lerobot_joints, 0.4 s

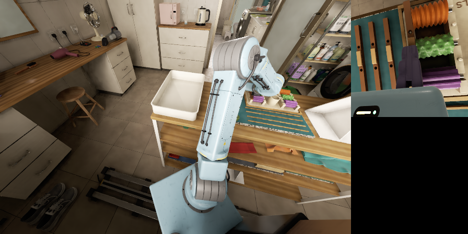R joints 30 31 -50 108 84 49 66, 357 -522 74, 59 -50 -64, -65 -76 0, 0. Torso joints 328. Base. Camera 11 152 493, 60 -28 -75, -43 -91 0
{"j1.pos": 30.3, "j2.pos": 31.1, "j3.pos": -50.3, "j4.pos": 107.7, "j5.pos": 83.6, "j6.pos": 49.2, "j7.pos": 65.7, "grip.pos": 0, "t1.pos": 327.5, "forward.pos": 0.0, "left.pos": 0.0, "turn_left.pos": 0.0}

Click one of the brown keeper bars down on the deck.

{"j1.pos": 30.8, "j2.pos": 32.4, "j3.pos": -49.8, "j4.pos": 107.9, "j5.pos": 84.3, "j6.pos": 49.3, "j7.pos": 64.9, "grip.pos": 1, "t1.pos": 326.6, "forward.pos": 0.0, "left.pos": 0.0, "turn_left.pos": 0.0}
